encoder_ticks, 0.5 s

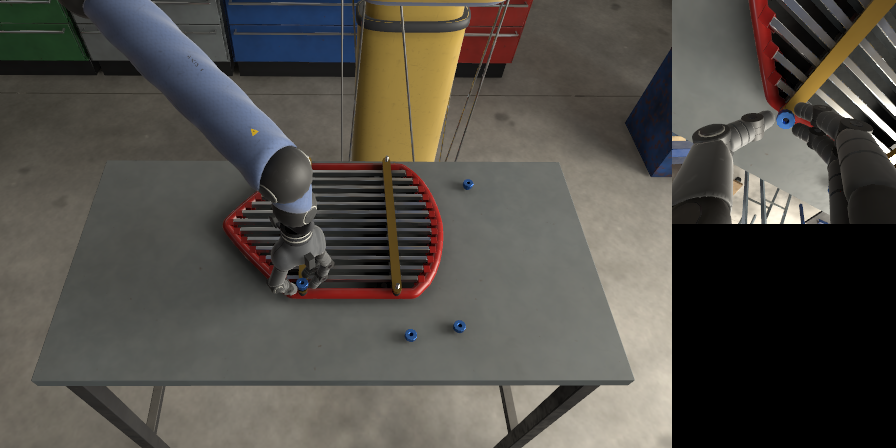R joints 80 45 -108 98 -66 -11 17, 722 -299 920, 0 0 -100, -58 82 0, 24, tips 0 -24 176, 15 22 178, -15 22 178. Torso joints 935. Base. Camera 1266 -232 1881, -59 1 -81, -1 100 1
2962,2560,817,3163,1297,1927,2238,24,0,-24,176,15,22,178,-15,22,178,935,0,0,2048

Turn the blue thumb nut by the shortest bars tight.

3012,2542,738,3167,1343,1953,1599,24,0,-24,176,15,23,178,-15,23,178,935,0,0,2048
